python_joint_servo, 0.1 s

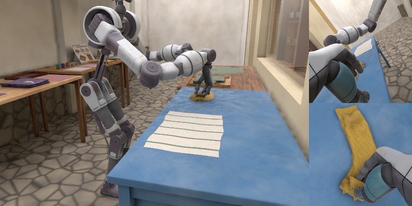R joints 72 24 -58 91 54 -104 12, 657 -61 868, -46 -41 -79, 60 51 -62, 16, tips 21 39 154, 30 76 155, 6 75 155. L joints 19 54 3 115 111 -74 -63, 509 292 963, 7 -41 -91, -14 90 -42, 52, tips 21 -22 153, 30 -94 155, 6 -95 154. Torso joints 497. Base. Camera 801 -1694 1272, -26 93 -28, 97 26 -2
right.servo_j([1.262, 0.411, -1.005, 1.584, 0.945, -1.810, 0.204])
right.gripper.move(0.016)
right.move_thumb(0.021, 0.039, 0.154)
right.move_index(0.030, 0.076, 0.155)
right.move_middle(0.006, 0.075, 0.155)
left.servo_j([0.330, 0.945, 0.051, 2.000, 1.941, -1.291, -1.106])
left.gripper.move(0.052)
left.move_thumb(0.021, -0.022, 0.153)
left.move_index(0.030, -0.094, 0.155)
left.move_middle(0.006, -0.095, 0.154)
torso.move(0.497)
base.move(0.000, 0.000, 0.000)

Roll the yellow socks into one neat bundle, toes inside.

right.servo_j([1.243, 0.458, -0.950, 1.693, 0.933, -1.719, 0.221])
right.gripper.move(0.026)
right.move_thumb(0.021, 0.034, 0.153)
right.move_index(0.030, 0.082, 0.154)
right.move_middle(0.006, 0.082, 0.154)
left.servo_j([0.328, 0.945, 0.052, 2.003, 1.940, -1.289, -1.104])
left.move_index(0.030, -0.095, 0.155)
left.move_middle(0.006, -0.095, 0.155)
